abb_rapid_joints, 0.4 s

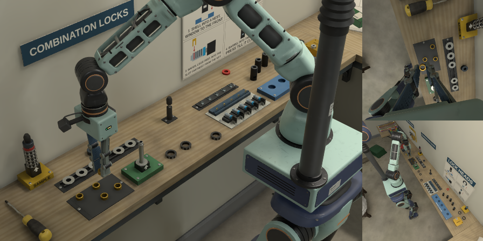R joints -37 38 22 92 -17 53 -25, 354 426 130, 0 0 -100, 100 0 0, 20. Torso joints 417. Base. Camera -614 1102 1154, 56 -57 -60, -71 -71 0
MoveAbsJ [-37.5,38.1,21.7,92.3,-17.0,52.8,-24.8], vmax, fine, tool0;
g_MoveTo 19.8;
Set_torso [417.2];
Set_base [0.0,0.0,0.0];

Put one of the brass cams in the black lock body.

MoveAbsJ [-26.7,28.2,22.8,105.5,-14.4,49.4,-33.5], vmax, fine, tool0;
g_MoveTo 17.0;
